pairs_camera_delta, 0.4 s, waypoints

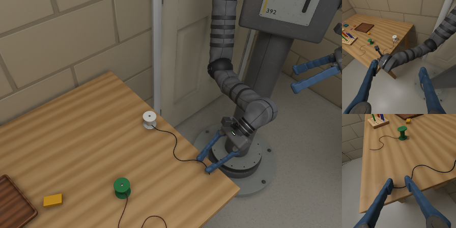R 117 165 1033, -69 69 22, -50 -67 55, 35. L 383 -109 934, -77 33 54, 35 -49 80, 124. Camera 915, 4 -65 -76

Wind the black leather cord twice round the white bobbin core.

R: position x=-3 y=+7 z=+5 rotation rx=+0.0 ry=+0.0 rz=-0.1 | L: position x=+0 y=+0 z=+0
